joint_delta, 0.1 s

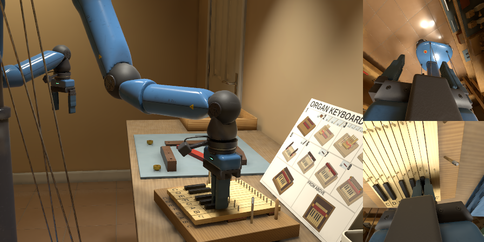R joints 93 20 71 0 -91 -60, 56 -694 919, 0 0 -100, -54 -84 0, 10. L joints 0 -13 123 0 -109 0, 344 216 985, 0 0 -100, 0 -100 0, 94. Torso joints 835. Base. Camera -713 -1118 1300, 80 56 -21, 58 -82 2

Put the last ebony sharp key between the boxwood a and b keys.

R500500500499501501515 B500500500
